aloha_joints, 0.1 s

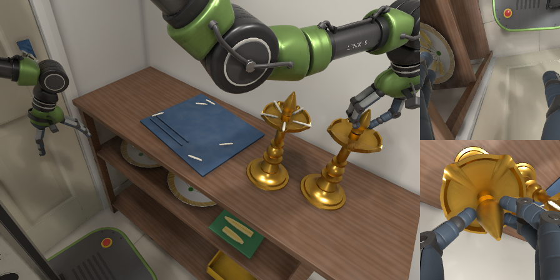R joints 24 38 62 -7 -71 -159, 666 -477 1100, -9 17 -98, -72 67 18, 29, tips 0 -26 145, 12 20 146, -12 21 147. L joints -10 -35 100 0 -95 0, 159 206 842, 17 -3 -98, -97 17 -17, 126, tips 0 75 145, 12 -74 147, -12 -74 147. Torso joints 839. Base. Camera 31 -569 1466, 55 51 -67, 72 -69 7
[-0.180, -0.613, 1.749, 0.004, -1.660, 0.003, 1.00, 0.000, 0.075, 0.145, 0.012, -0.074, 0.147, -0.012, -0.074, 0.147, 0.420, 0.669, 1.076, -0.117, -1.240, -2.780, 0.23, 0.000, -0.026, 0.145, 0.012, 0.020, 0.146, -0.012, 0.021, 0.147, 0.839, 0.000, 0.000, 0.000]

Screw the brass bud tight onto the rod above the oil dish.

[-0.180, -0.612, 1.749, 0.004, -1.660, 0.003, 1.00, 0.000, 0.075, 0.145, 0.012, -0.074, 0.147, -0.012, -0.074, 0.147, 0.428, 0.661, 1.091, -0.258, -1.347, -2.275, 0.09, 0.000, -0.018, 0.143, 0.012, 0.016, 0.144, -0.012, 0.014, 0.145, 0.839, 0.000, 0.000, 0.000]
